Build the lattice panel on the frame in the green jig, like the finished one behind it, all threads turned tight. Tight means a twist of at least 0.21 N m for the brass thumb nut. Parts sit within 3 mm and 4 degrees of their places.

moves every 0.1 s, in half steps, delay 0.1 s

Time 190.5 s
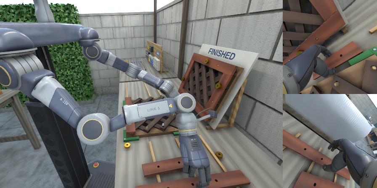C526 R541613328500600500513500401060t515509624i524584626m506584626r490540566l478539559e460571340 L562631435499600500401499487045t515482624i523422625m506422625r490458556l478458551e482568489

R496540502
R494552502
R494554502
R496546502
R498530501
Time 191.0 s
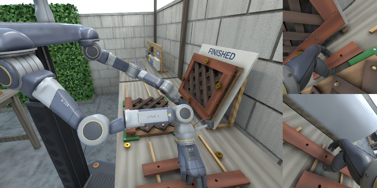C526 R541625329500600500513500401060t515509624i524584626m506584626r490540566l478539559e459573342 L562631435499600500401499487045t515482624i523422625m506422625r490458556l478458551e482568489

R498514501
R497504499
hold
hold
Rt500504500i499496500m500496500
Rt500505500m500495500
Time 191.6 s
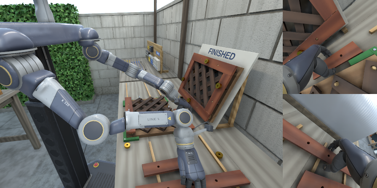C526 R541628329500600500513500401060t515509624i524584626m506584626r490540566l478539559e459574343 L562631435499600500401499487045t515482624i523422625m506422625r490458556l478458551e482568489

Rt500505500i500495500m500495500
Rt499505500i500495500m500495500
Ri500495500m501500500
Rt500504500i500495500m500501500
Rt500502500i500498500m500498500
Rt501508499i500496499m500494499r500501499l500500499
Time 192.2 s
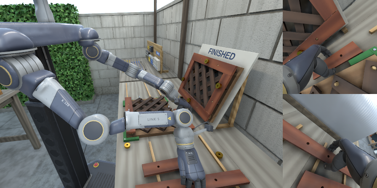C526 R541628329500600500513500401049t515515625i524577626m506579626r490540566l478539559e459574343 L562631435499600500401499487045t515482624i523422625m506422625r490458556l478458551e482568489

Rt501513498i499494499m500492498r500500497l501500497
Rt501515498i499493499m500493498
Rt501515498i499492499m500492498r500500497
Rr500500497l501501498
Rl501501498
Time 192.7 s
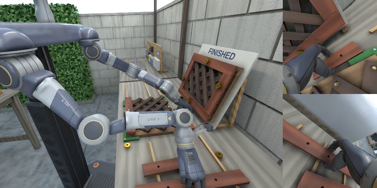C526 R541628329500600500513500401045t515516624i524577625m506577625r490540562l479539556e459574343 L562631435499600500401499487045t515482624i523422625m506422625r490458556l478458551e482568489

Rr500500497l500500498
Rr500500497l500500498
R497496499 L498496501
R497486499r499501498l500501498 L498488501
R496472502 L500474500
R496452502 L500452500
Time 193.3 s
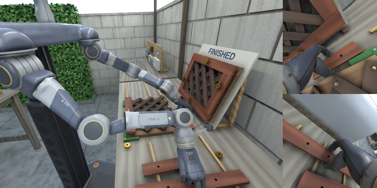C526 R541627329500600500513500401045t515516624i524576625m507576625r490540558l479540553e459574343 L562631435499600500401499487045t515482624i523422625m506422625r490458556l478458551e482568489

R497434503500498500500r500501499l500501499 L496436502e512474512
R500426520500488500500e508486488 L490418507500502500500e509466522
R503430542500472500500e504490490 L478410514500508500500e501468532
R506452571500452500500r500501499 L453420527500516500500e480478554
R508478595501438502500 L428438541500524500500e457488573
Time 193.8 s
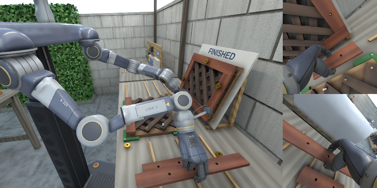C526 R542611333500600500523500403045t515516624i524576625m507576625r490541557l478541551e459572340 L560612436500600500401500489045t515482624i523422625m506422625r490458556l478458551e483561495

R510492606501430502500 L412450555500530500500e435496582
R512496610500428500500 L405458558499532503500e420498582
R510498611500428500500 L402464557499532503500e411492577
R511498608502426499500 L402464557500534500500e406486570
R511500608502426499500 L405466553501532502500e404486560
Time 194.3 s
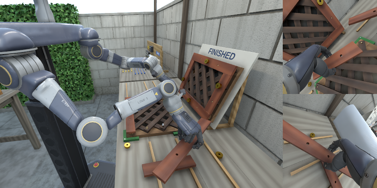C526 R545608362499600499578500437045t515516624i524576625m507576625r490542556l478541551e457575342 L537598450500600500401500516045t515482624i523422625m506422625r490458556l478458551e464559518

R511498608502428499500 L416470547501528502500e409482547
R513498601503430501500 L439476535498522501500
R510498591503436501500 L461486521499514503500
R508498566502454499500 L482492508
R506498541502472499500 L494498501500502500500
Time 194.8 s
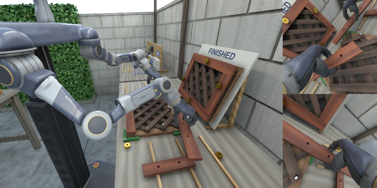C526 R548608392499600499600501500045t515516624i524576625m507576625r490542556l478541551e460573346 L518591462500600500408500538045t515482624i523422625m506422625r490458556l478458551e442555529

R503498516502488499500
R497496503 L497498499
R497498497502500499500
R497498497 Lt502485498i501506500m499508499r500499500
hold
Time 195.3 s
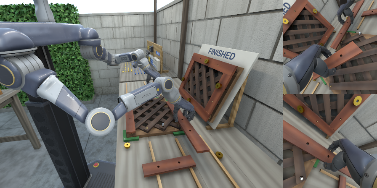C526 R549608398499600500599501514045t515516624i524576625m507576625r490542556l478541551e461572348 L518591462499600499408500539045t515482624i523422625m506422625r490458556l478458551e441555529

hold
B498506500
B494518499
B489530499
B485540499
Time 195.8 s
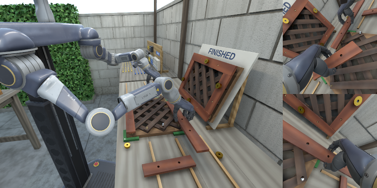C526 R549608399499600501599501513045t515516624i524576625m507576625r490542556l478541551e461572351 L518591464499600500408499539045t516482625i525421626m506422625r490457556l478458551e441555533

B482548500
B481553499
B480555499
B481554499
Lt500486497i499507499 B482550499
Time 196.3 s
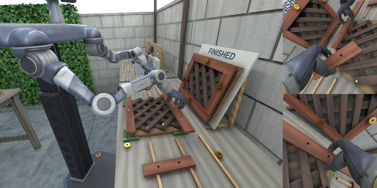C526 R545608429499600500599501513045t515516624i524576625m507576625r490542556l478541551e457572379 L514591494499600499408500540045t516482625i525421626m506422625r490457556l478458551e438555561

B484543499
B488534499
B492523500
B496511500
hold
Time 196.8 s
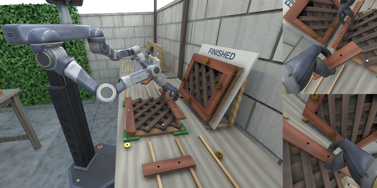C526 R543608452499600499599501513045t515516624i524576625m507576625r490542556l478541551e454572402 L512591517500600499408500540045t515482624i524422625m506422625r490457556l478458551e436555583

hold
hold
hold
hold
hold
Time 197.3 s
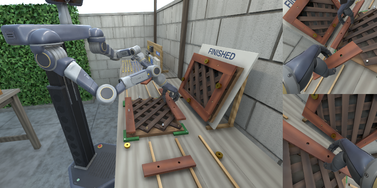C526 R543608451499600500599501513045t515516624i524576625m507576625r490542556l478541551e454572403 L512591516499600500408500540045t515482624i524422625m506422625r490457556l478458551e436555584

hold
hold
hold
R497508499
R497516499
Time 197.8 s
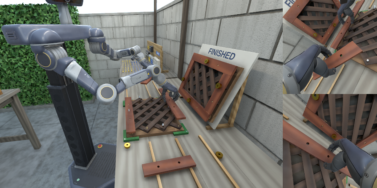C526 R543608451499600500599501513045t515516624i524576625m507576625r490542556l478541551e454572403 L512591516499600499408500540045t515482624i524422625m506422625r490457556l478458551e436555584

R497520499503500501500
R497520499
R497512499
hold
R497498499
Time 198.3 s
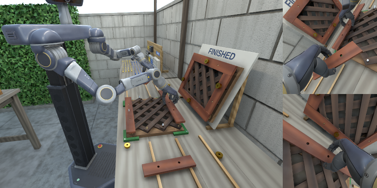C526 R543613452498600501599501513045t515516624i524576625m507576625r490542556l478541551e453574403 L512591517499600499408500540045t515482624i524422625m506422625r490457556l478458551e436555584

hold
hold
R497506499
R497512499
R497514499497500499500t501516497i500493499m499493499r500501499
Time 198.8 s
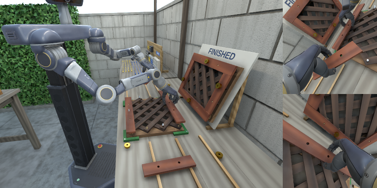C526 R543614452499600501599501513045t515516624i524576625m507576625r490542556l478541551e453574403 L512591517499600499408500540045t515482624i524422625m506422625r490457556l478458551e436555584

R497514499
hold
Lt499485497m501508498
hold
hold
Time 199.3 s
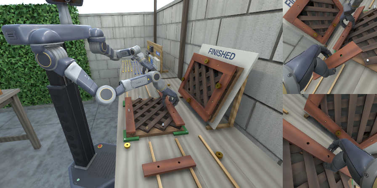C526 R543617452499600500599501513045t515516624i524576625m506576626r490543556l478541551e452575404 L512591517499600499408500540045t515482624i524422625m506422625r490457556l478458551e436555584

hold
R497502499499498498500
R497506499497498497500 Lt502486498
R497508499
R497508499
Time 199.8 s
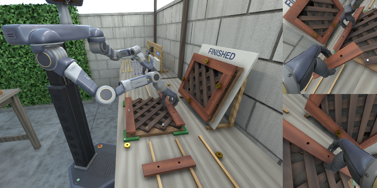C526 R543618452500600499599500514045t515516624i524576625m506576626r490543556l478541551e452575404 L512591517499600499408500540045t514482624i524422625m507422625r490457556l478458551e436555584

R497508499
R497506499500504500500
R497506499
R497508499500498500500
R499504498
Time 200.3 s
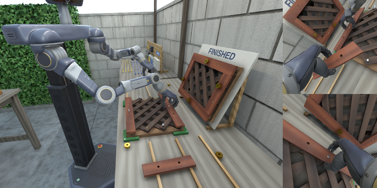C526 R543621452500600498599500512045t515516624i524576625m506576626r490543556l478541551e452575405 L512591517499600499408500540045t515482624i524422625m507422625r490457556l478458551e436555584

R501500497
hold
hold
Rt501512499i499495500m500495499 L495504489500512500500
Rt500504500i500498500m500498500 L492514477500526500500
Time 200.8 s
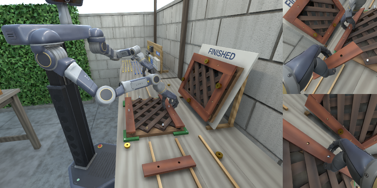C526 R543622452500600498599501513045t515516624i524576625m506576626r490543556l478541551e452575405 L512591516499600499409500541045t515482624i524422625m507422625r490457556l478458551e436555584

Rt500499500i500501500m500501500 L486526462500546500500
Rt500498500i500503500m500502500 L483534449499564498500t502485497i499506499m499508498
Rt500498500i500504500m500504500 L481540439499574498500
R497496499t500497500i500505500m500505500 L480542437502578499500
R497482499t500495500i500506500m500507500r500498504l500499502 L481540439502576499500
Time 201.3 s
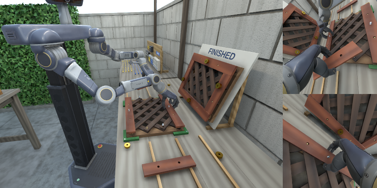C526 R543621452500600498599500513052t515512625i524579626m506579626r490543556l478541551e452575405 L508601504499600500444500583045t515482624i524422625m506422625r490457556l478458551e440557582

R497464497t500496500l500498505 L481540445499568498500e556508472
R495446489500504500500t500499500r500498507l500499504 L484538461499548498500
R492436475502510499500 L491534478499528498500
R485454445502522499500r500500504l501500502 L493520490500514500500
R481480415500536500500r500500502l500500502e483510464 L496508495500506500500
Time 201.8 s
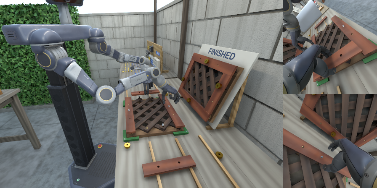C526 R543609448501600499600500507061t515509625i524584626m506585626r490540563l478540556e453574403 L505611493500600500487500599045t516482624i524422625m506422625r490457556l478458551e452560576

R476496393500546500500r500500502
R473500381500550500500r500500502l500500502
R474500378500550500500
R474500378500552500500
R474500376500552500500e478508473
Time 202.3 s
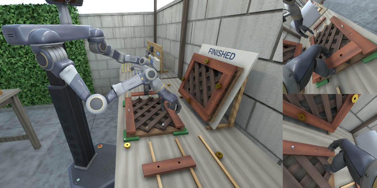C526 R536608417500600499593499463060t515509624i524584626m506585626r490541566l478540559e445579393 L505612493500600500489500599045t516482624i524422625m506422625r490457556l478458551e452561575

R474498376500552500500l501499501e482502473
R474500376500552500500e486500478
R474500378500552500500e491498480 Lt500486498
R474500378500550500500e496494480
R474500378500550500500e500490480
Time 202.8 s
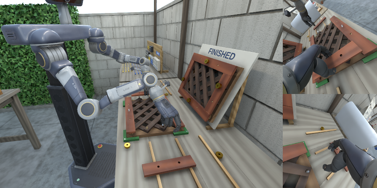C526 R530608383501600500563500423060t515509624i524584626m506585626r490541566l479539560e439581386 L505612493500600500489500599045t516482624i524422625m506422625r490457556l478458551e452561575

R474500378500552500500e506484478
R474500383500550500500
R477502401500542500500
R484508426498532501500
R490520456498518501500
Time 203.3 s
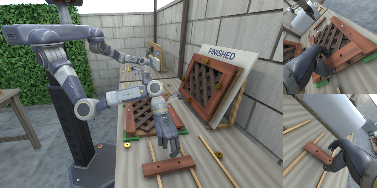C526 R524609352501600501524501403060t515509625i524584626m506585626r490541566l479539560e439577381 L505612493500600500489500599045t515482624i524422625m506422625r490457556l478458551e452561575

R495526483500506500500
R497518497
hold
hold
hold
hold
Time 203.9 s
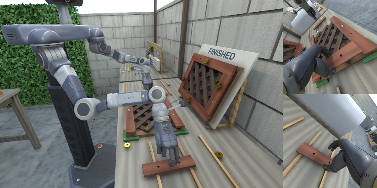C526 R523614349500600501518500402060t515509625i524584626m506585626r490541566l479539560e440577380 L505612493500600500489500599045t515482624i524422625m506422625r490457556l478458551e452561575

L498498501
R498498501
hold
R498498501 L498500501
hold
L498498501
R498510501 L498502501501500502500
R500528500 L497512499502502504500
R500544500 L497518497t499485498m500508498
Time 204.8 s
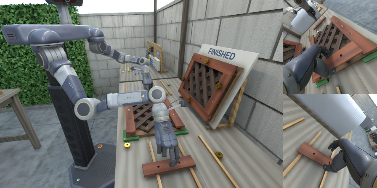C526 R523614349500600501518500402060t515509625i524584626m506585626r490541566l479539560e440577381 L505612493500600500489500599045t515482624i524422625m506422625r490457556l478458551e452561575

R500554500 L497518499501502502500
R498552501 L498516501
R498538501 L498516501
R498522501 L498512501
hold
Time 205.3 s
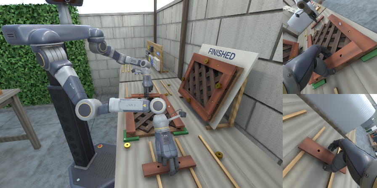C526 R524627349500600501518501402060t515509625i524584626m506585626r490541566l479539560e439579383 L505618493498600501490499600045t514482625i524422625m506422625r490457556l478458551e452563574

hold
hold
Rt500505500i500496500m500494500 L498504501500498496500
L498510501501498493500t501485497
Ri500496500 L496512502503498492500
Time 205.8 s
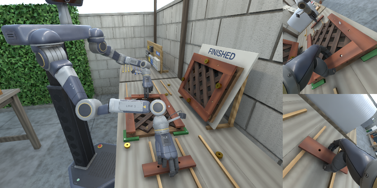C526 R524628349500600501518500402059t515510625i524584626m506584626r490541566l479539560e439579383 L505619493499600501490499599045t514482625i524422625m506422625r490457556l478458551e452564574

Rt500504500i500495500m500494500 L496512502503498492500
Rt500504500i500495500m500494500
Rt500504500i500495500m500494500
Rt500499500i500494500m500500499
Rt500505499i500498499m500497498
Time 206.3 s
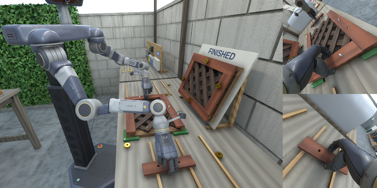C526 R524628349500600501518500402047t515514625i524577626m506576626r490541566l479539560e439579383 L504621493504600503488498599045t515482624i524422625m506422625r490457556l478458551e450565574

Rt500512499i499496499m500494498r500500497l500500498 Lt501489499i499505500m500506499
R497488499t501518498i499495499m500492498 Lt500496500i500502500m500502500
R497472499t501516498i499494499l501500497 Lt500501500i500499500m500499500
R498452501i499492499m500491498r500500497l501501497 L498500501t500502500i500498500m500498500
R498436505e508484488 Lt500503500i500497500m500497500
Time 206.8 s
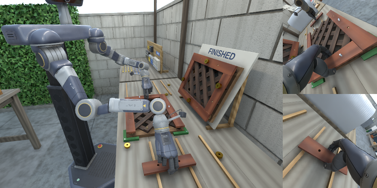C526 R524626349500600501518500402045t515516625i524576625m506576625r490540563l479539557e439579383 L504621493504600503488498599047t515483625i524421625m506421626r490457556l478458551e450565574

R494428522500502500500r500500497l500500498e509486490 Lt500504500i500496500m500496500
R490430543r499500497l500500498 L497496499t500506500i500494500m500495500r500501502l500502504
R486452573 L498484501i500496500m500497500r500502506l500501503e506488504
R483474598500502500500r500501497l500501498 L504468505499498498500i500499500r500501504l501502506e509480507
R480492613501504502500 L523450514500494500500r500501503l500500503
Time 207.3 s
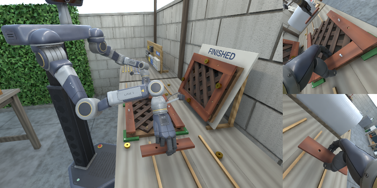C526 R522609358501600500518500402045t515515625i524576625m506575625r490540559l479540554e440578383 L504620493504600503488498599059t515489625i524415625m506415625r490459559l478460554e450564575

R480498617501504502500 L544440527498488501500r500500502l500500503
R480500617i500493499r499501499l500501499 L568454543498482501500l500500502
R479500615500502500500 L586478555499478503500r500500502
R480502602502504499500 L597492559497476503500r500500502e532484489
R485506582r500501499l500501499 L599498560498476501500r500500502l500500501e537484484
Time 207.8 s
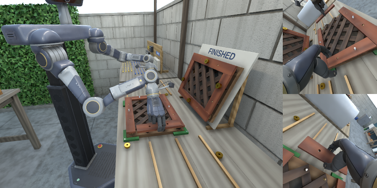C526 R517608390500600500515500401045t515515625i524575625m506575625r490542557l478541552e442582394 L520609503502600502475499597060t515490625i524415625m506415625r490459563l478460558e454558575

R491514550 L599498560500476500500r500500502e539488479
R494520522501500502500 L593498556498476501500e542488476
R496516506 L579496547498480501500r500501501l501501501
L559500536500486500500
L532512519502492499500
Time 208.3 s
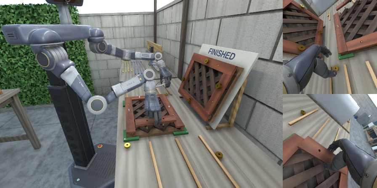C526 R515612403500600501513501401045t515515625i524575625m506575625r490543556l478542551e442584400 L546608518500600500455500589060t515490625i524415625m506415625r490459565l478460559e465554570

L510522509501496497500
L501530502
L497530499
L497518497
hold
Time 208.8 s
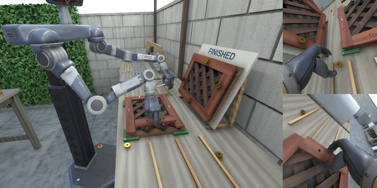C526 R515612403500600501514501401045t515515625i524575625m506575625r490543556l478542551e442584400 L551615521500600500451500587060t515490625i524415625m506415625r490460566l479461560e467557567

hold
hold
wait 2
R497500497
hold
hold
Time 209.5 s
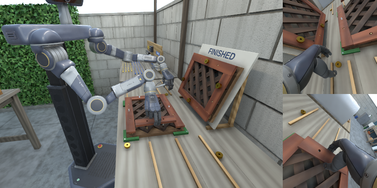C526 R515612403500600501514501401045t515515625i524575625m506575625r490543556l478542551e442584400 L551616521500600500451500587060t515490625i524415625m506415625r490460566l479461560e467557567

hold
R497508497 Lt500493500i500508500m500509500
R496516495501500497500 L497500497t500498500i500501500m500501500
R496520495 L497516497t501493499i500504500m500503499r500499499l500500499
R497518497 L494536496t500496500i500505500m500505500r499500500l500499500
R498516496 L494550496i500505500m500505500l500499500e505516485
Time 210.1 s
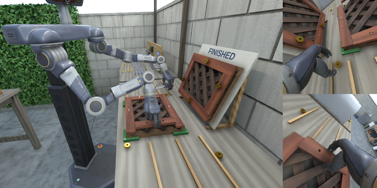C526 R515616403501600501514501401045t515515625i524575625m506575625r490543556l478542551e440585400 L551617521500600500451500587052t515486625i524419625m506419625r490460566l479461560e467558566

R499516498 L494554496t500497500i500505500m500505500r500500501l500500501
R497510499 L497544497t500496500m500501500l500501500
L497530497t501490498i499505499m500504499r500499498l500500498
L497512499t500499500i500501500m500501500r499500500l500500499
Lr500500501
